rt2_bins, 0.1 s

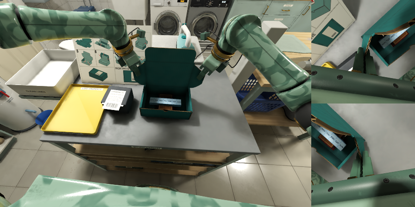R 564 -138 168, 17 23 -96, 83 -55 2, 2. L 559 138 168, 18 -21 -96, -80 -60 -2, 2. Base. Head 6 53. Camera 132 8 526, 59 7 -80, 11 -99 0

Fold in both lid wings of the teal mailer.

0 126 130 128 128 127 114 255 126 127 128 128 127 143 255 128 128 128 128 128
